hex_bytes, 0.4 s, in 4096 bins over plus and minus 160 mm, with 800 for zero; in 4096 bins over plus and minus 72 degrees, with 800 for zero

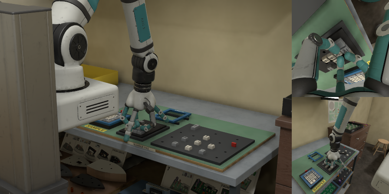R -25 606 1594, -9 99 7, -78 -11 61, 17, tips 0 -15 129, 113 -37 129, 10 14 132, -10 14 132, -113 -37 129. Base. Camera 640, 0 29 96, 100 0 0

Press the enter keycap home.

7FD81372080680581DD7A8007EE8168008008008008008007F780C805800800800800800800
